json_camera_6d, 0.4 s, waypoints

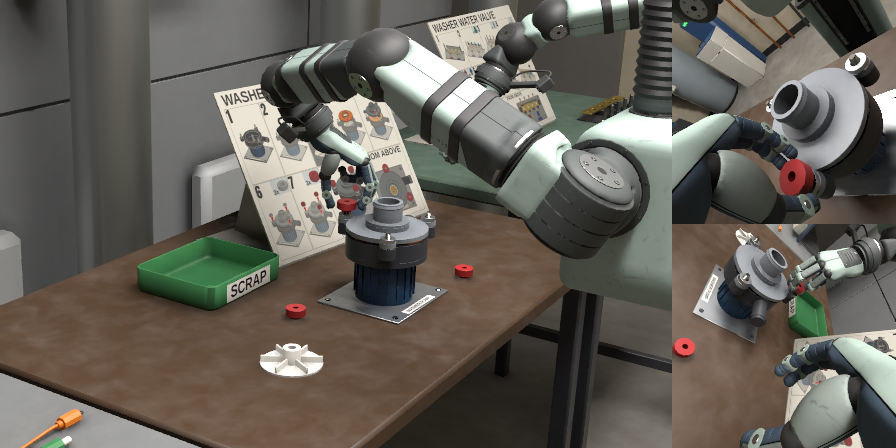R 218 -116 1859, -2 95 31, -87 13 -48, 53, tips 13 6 105, 20 72 106, 6 72 105, -9 34 55. L 16 -34 1700, -3 95 32, -100 -1 -7, 34, tips 13 -16 105, 20 -62 105, 5 -63 106, -8 -34 55. Base. Camera 643, 3 -95 -32
{"right": {"position": [0.218, -0.116, 1.859], "rotation": [0.499, 0.278, -0.821, -0.866, 0.134, -0.481], "gripper": 0.053, "thumb": [0.013, 0.006, 0.105], "index": [0.020, 0.072, 0.106], "middle": [0.006, 0.072, 0.105], "ring": [-0.009, 0.034, 0.055]}, "left": {"position": [0.016, -0.034, 1.700], "rotation": [0.066, 0.317, -0.946, -0.997, -0.011, -0.073], "gripper": 0.034, "thumb": [0.013, -0.016, 0.105], "index": [0.020, -0.062, 0.105], "middle": [0.005, -0.063, 0.106], "ring": [-0.008, -0.034, 0.055]}, "base": [0.000, 0.000, 0.000]}

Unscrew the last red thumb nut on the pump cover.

{"right": {"position": [0.218, -0.116, 1.859], "rotation": [0.499, 0.278, -0.821, -0.866, 0.134, -0.481], "gripper": 0.054, "thumb": [0.013, 0.005, 0.105], "index": [0.020, 0.072, 0.106], "middle": [0.006, 0.072, 0.105], "ring": [-0.009, 0.034, 0.055]}, "left": {"position": [0.016, -0.034, 1.700], "rotation": [-0.351, 0.276, -0.895, -0.936, -0.134, 0.326], "gripper": 0.021, "thumb": [0.012, -0.022, 0.105], "index": [0.020, -0.055, 0.105], "middle": [0.005, -0.058, 0.106], "ring": [-0.008, -0.034, 0.055]}, "base": [0.000, 0.000, 0.000]}
